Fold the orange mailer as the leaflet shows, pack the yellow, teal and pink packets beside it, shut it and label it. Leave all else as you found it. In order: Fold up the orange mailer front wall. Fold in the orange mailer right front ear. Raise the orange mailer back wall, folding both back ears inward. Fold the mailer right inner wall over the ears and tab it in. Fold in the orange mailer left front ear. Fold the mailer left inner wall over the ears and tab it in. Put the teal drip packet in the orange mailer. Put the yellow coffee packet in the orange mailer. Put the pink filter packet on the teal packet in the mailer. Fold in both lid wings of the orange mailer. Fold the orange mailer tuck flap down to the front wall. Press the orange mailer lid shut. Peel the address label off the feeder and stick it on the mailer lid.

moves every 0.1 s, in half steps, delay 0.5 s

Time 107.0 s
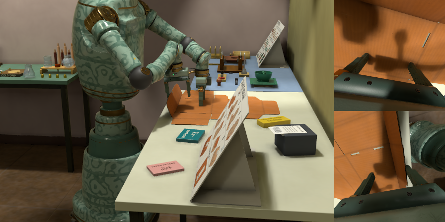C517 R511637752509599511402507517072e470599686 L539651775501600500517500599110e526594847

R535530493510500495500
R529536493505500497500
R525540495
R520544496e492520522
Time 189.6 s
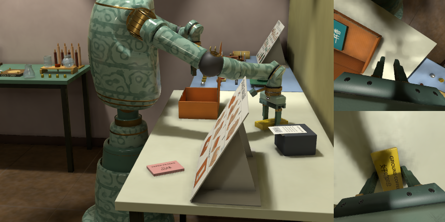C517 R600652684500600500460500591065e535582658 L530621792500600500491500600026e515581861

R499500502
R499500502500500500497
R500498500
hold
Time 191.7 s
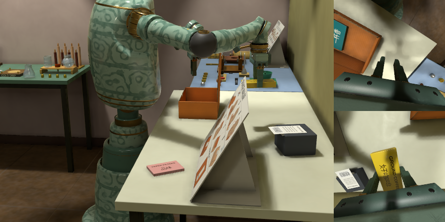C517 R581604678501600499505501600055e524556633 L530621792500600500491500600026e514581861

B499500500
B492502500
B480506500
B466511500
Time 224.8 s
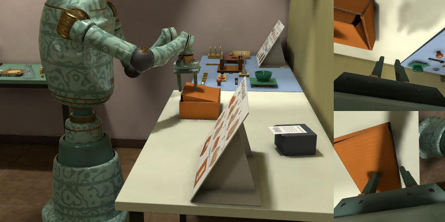C517 R519629741494600501402494516057e473579689 L537615795566574489517500599030e453620831

R498510499503500524515
R500508500503500518500
R502504501
R514502499500500497500
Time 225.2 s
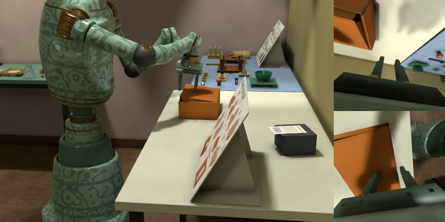C517 R519629742490599502402490516057e473579690 L537615795566574489517500599030e453620831

R528504495498500487466
R522512495493502468500
R507518498491502452500
R498520499496500462500
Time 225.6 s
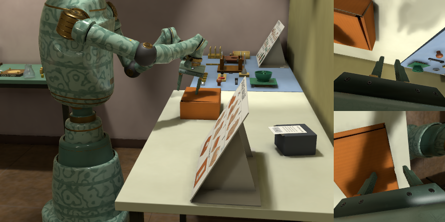C517 R519630741478598504404478516072e474578695 L537615795566574489517500599030e453620831

R497522500498500480500
R500524500499500492500e487524500 L500500500
R500532500498500496500
R500534500498500496500
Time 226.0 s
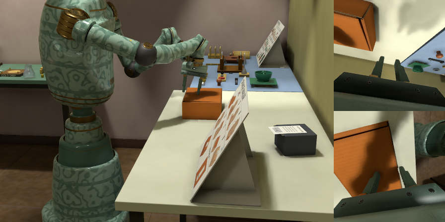C517 R523633741500600499401500517038e472581690 L537615796566574489517500599030e453620831

hold
hold
hold
hold
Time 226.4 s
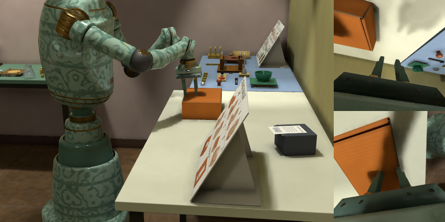C517 R523634741509600499402509517038e470584688 L537614795566574489517500599030e453620832

hold
hold
R500536500
R500538500
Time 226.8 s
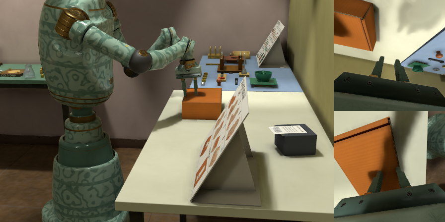C517 R523634741509600498402510517038e470584689 L537614795566574489517500599030e453620832

R500540500
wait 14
R500532500
R500524500
R500518500
R500510500
R499504502
R497494500
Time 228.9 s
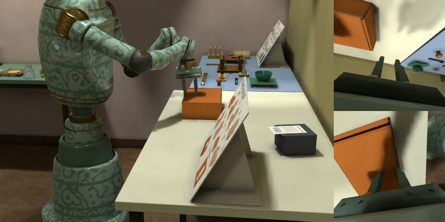C517 R523634741509600498402509516038e470584689 L537614795566574489517500599030e453620831

R498470499
R499446492500500500500
R490442468500500506500
R485450440502500510500
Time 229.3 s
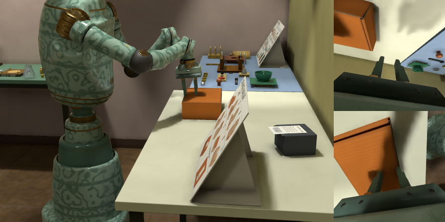C517 R523633741510600498402510516038e470584688 L537615795566574489517500599030e453620831

R483462422504500514500
R480470419503500515500
R486482449
hold
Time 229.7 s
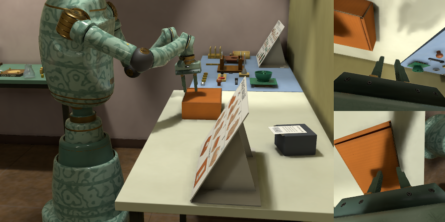C517 R522624738509600498402509516038e471579684 L537614796566574489517500599030e453620831

R498500499
hold
hold
hold
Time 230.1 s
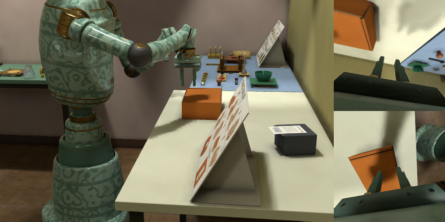C517 R518618724501600500401501517038e469574672 L537614795566574489517500599030e453620831

hold
L515502495519514493500
L530504486537530484504
L538506483544536482500
L538504483544536482500
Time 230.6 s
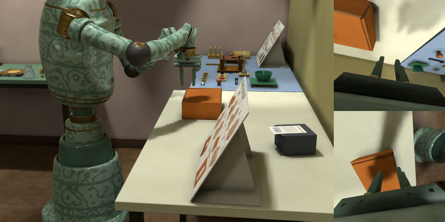C517 R518618723500600500401500517038e469573672 L537615795566574489517500599030e453620831

L536502483544538482500
L536504483544538482500
L537504482544536482500
L538502480544536482500
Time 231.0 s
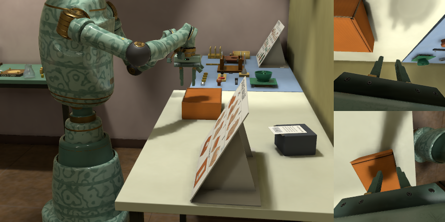C517 R518618723500600500401500517038e469573672 L543615793571570493532477592034e459617837

L538502480544536482500
L537502482544538482504
L535502480544538482500
L535504480544536482500
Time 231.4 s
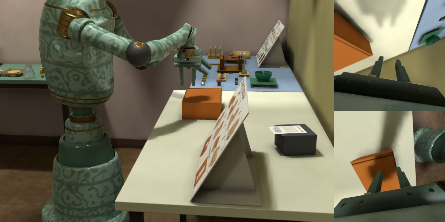C517 R518618723500600500401500517038e469573672 L552616789579562496550440563034e466611844

L537504479544536482500
L533502480540534484500
L519500487525522490500
hold
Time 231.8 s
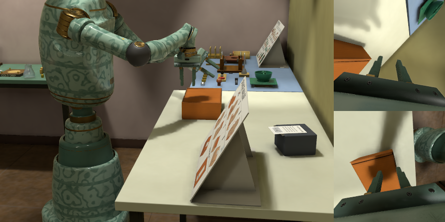C517 R518618723500600500401500517038e469573672 L560617784585553493553418524038e473604847

L498498499
L497500500500500500500
hold
B501499498
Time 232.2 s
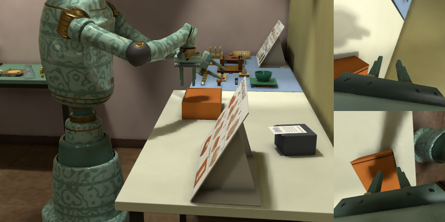C517 R518618723500600500401500517038e469574672 L566618781588547488546412494038e478598848

B504498495
B506497491
L501500498 B508495488
B511493485
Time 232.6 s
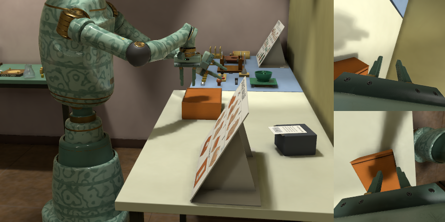C517 R518618723500600500401500517038e469574672 L566618781588547488546411494038e478598848

B513492481
B515491478
B517490475
B519489473
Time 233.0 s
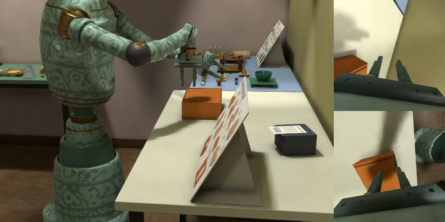C517 R519618719500600500402500519038e468574669 L568618775587547486546412493038e482598845

B520488471
B521487469
B522486467
B524485466
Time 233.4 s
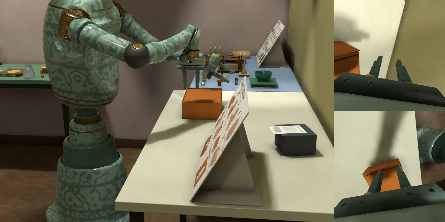C517 R521618706500600500403500525038e468574659 L574618759586547480545411490038e493598834

B524485465
B524485464
B524485464
B525485464
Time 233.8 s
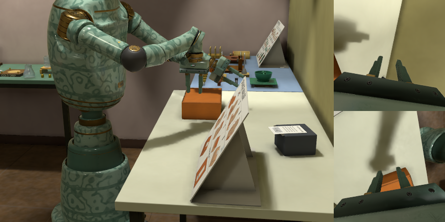C517 R523618687500600500406500534038e465574646 L580618735584547473544411486038e506598817

B524485465
B524485465
B523486467
B521487469
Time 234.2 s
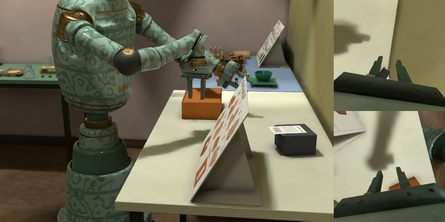C517 R522618665500600500410500544038e461574631 L585618707581547464543411481038e520598797

B520488470
B519489472
B517490475
B515490478
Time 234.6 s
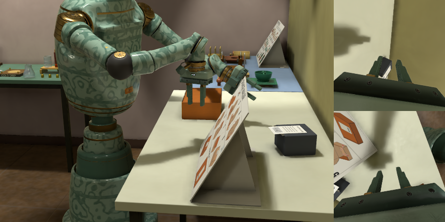C517 R520618644500600500415500553038e455574616 L587618679576547455540412477038e532598775

B513492481
B511494484
B509495488
B506496491
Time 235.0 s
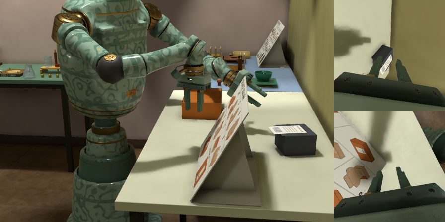C517 R516618626500600500421500561038e449574606 L586618655572547449538412473038e539598757

B504498495
hold
hold
hold
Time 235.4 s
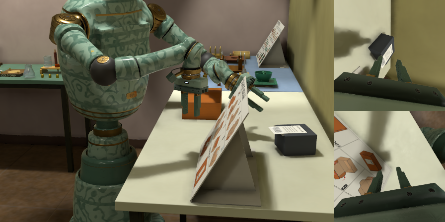C517 R514618618500600500423500564038e445574599 L584618644570547446537412471038e543598746

hold
hold
hold
L498504496498500499500
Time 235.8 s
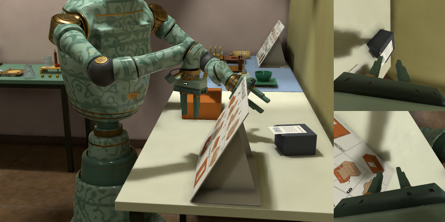C517 R513618617500600500424500565038e445574598 L584618642569547445537412471038e543598744

L494528474490498487500
L488552450483498477500
L488560440480498475500
L496554444480500475500
L513538454484502479500
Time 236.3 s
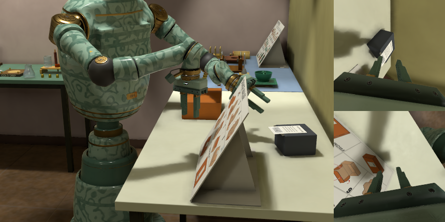C517 R513618617500600500424500565038e445574598 L584618641569546445536411472038e543598744

L526522464489502485500
L520508480494500492500
L507502495
hold
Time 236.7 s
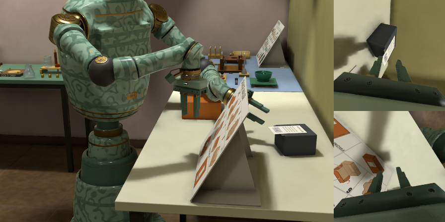C517 R513618616500600500424500565038e445574598 L583630630577526441520403485038e534605734

hold
L500498500500500500462
hold
hold
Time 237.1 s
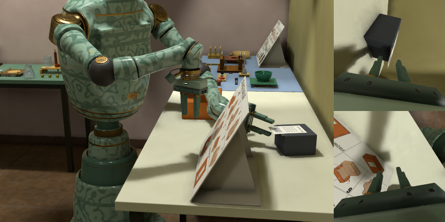C517 R513618616500600500424500565038e445574598 L587633625578517440513401490038e531605727

hold
L499502502
L496478507
L494450519e522494532
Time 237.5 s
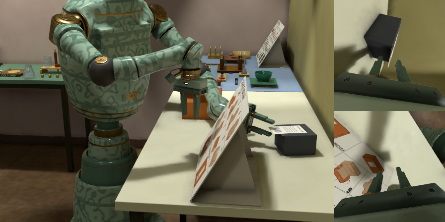C517 R513618617500600500424500565038e445574598 L587633625578517440513401490008e531604727

L492430540e531492553
L495428551
L498454536
hold
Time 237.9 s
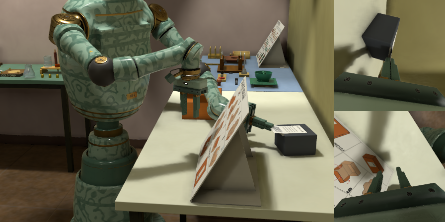C517 R513618616500600500424500565038e445574598 L587630625578516440513401490000e532604728

hold
hold
R482500500500524500500 L484482537499514502500
R463500500500550500496 L466466574496528502500
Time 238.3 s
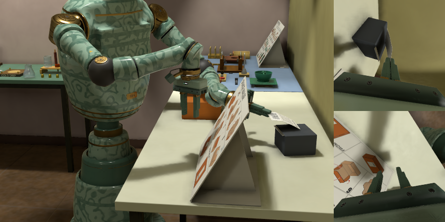C517 R513618617500600500424500565038e445574598 L585618634578517440514402489000e538603739

R456498502500560500500 L456460589495534503500
R456500502500560500500 L453462586495534503500
R457502500502560501500 L445468579495532503500e518444618
R459502499502560501500 L435474573496530502500
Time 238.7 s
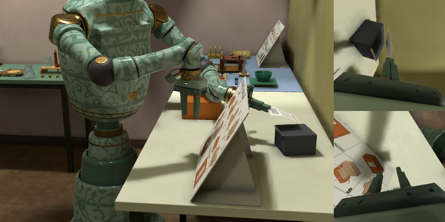C517 R512618616500600500429500570038e443573597 L584616636576517437514402489000e539603744

R457500500500558500500 L420488560496524502500
R455502501500558500500e465494483 L406502546496516502500
R456502499502560501500e465494486 L400514528499510502500
R457502498502560501496 L396520517
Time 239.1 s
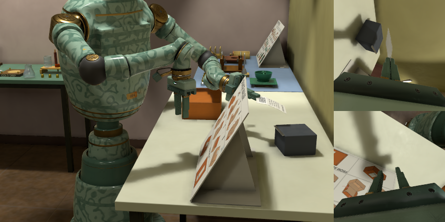C517 R503618617501600500461501592034e435570592 L576609653560516422513401489000e544594771

R459500499500560500500 L396522511
R457500500500560500500 L397524509498502499500
R457500500502558501500 L397516501498506499500e465544489
R460502500502554501500 L397504488499508502500
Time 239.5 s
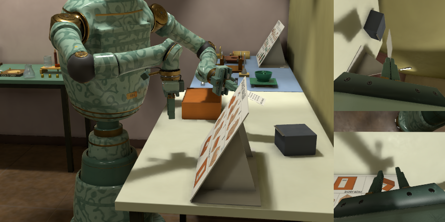C517 R493619617500600500510500599034e427568588 L555609665547515413513401489000e541591784

R476500500500536500500 L407482467497514503500
L420462449497520503500
R500500500 L434448436497526503500
L445440429497528503500e529500420
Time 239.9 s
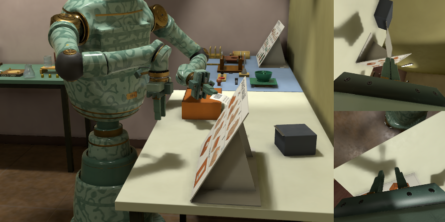C517 R484619617500600500552500585030e419565585 L533613666545515412512401490000e533601783

L449436427497528503500e534490414
L455438433497526503500e530486415
L471460460499516502500e519488447
L490486487
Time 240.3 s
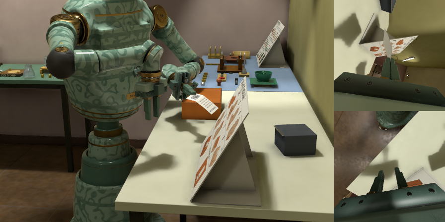C517 R481619617501600500565500576030e416564585 L517608658535514407513401490000e530608772

hold
hold
hold
hold
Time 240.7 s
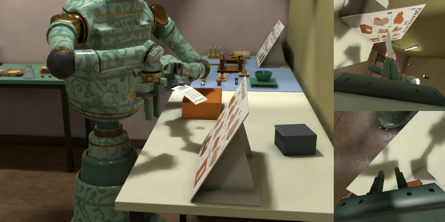C517 R481619617500600500565500576030e417564585 L506595644517513402513401489000e536606755

hold
L503500500
hold
hold
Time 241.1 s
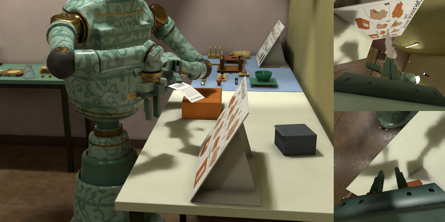C517 R481619617500600500565500576030e416564585 L506595643516513402513401489000e536606755

hold
B499502503
B495507512
B490515526
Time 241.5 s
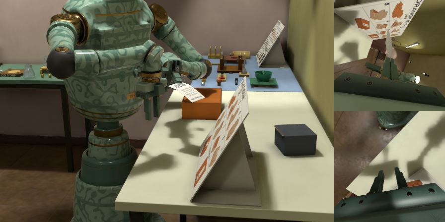C517 R481619617500600500565500576030e416564585 L507595643516513402513401489000e536606755

L499498507499500502500 B484522539
B479528550
B476533559
B473537566
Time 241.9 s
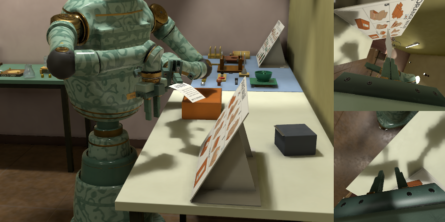C517 R482620617501600500565500576030e419564586 L507595644517513402513401489000e536606758

B471539570
B470539571
R497498500500500500500 B472537569
L497498497 B474535564
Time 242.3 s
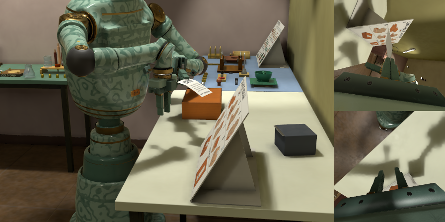C517 R495619637500600500554500584030e438564600 L517595667529513405515401491000e530606787

B477531556
B481526546
B486520535
B492513522
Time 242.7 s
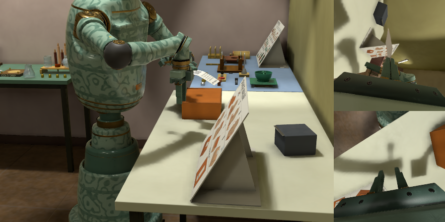C517 R511619674500600500536500593030e464564625 L526595707548513413516401494000e513606828

R500500497
hold
hold
hold
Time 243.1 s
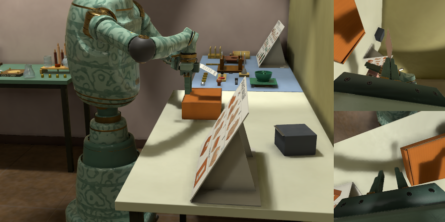C517 R517619703500600500520500598030e477564645 L527595738561513422517401497000e497606853

hold
hold
hold
L497540503500498500500
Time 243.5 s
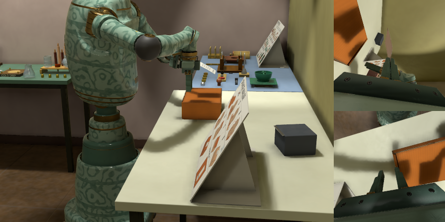C517 R518619707500600500518500598030e479564647 L527595743563513424517401497000e496606855

L495580506500496500500
L492596509500496500500
L492594509500496500500e455522509
L495580506
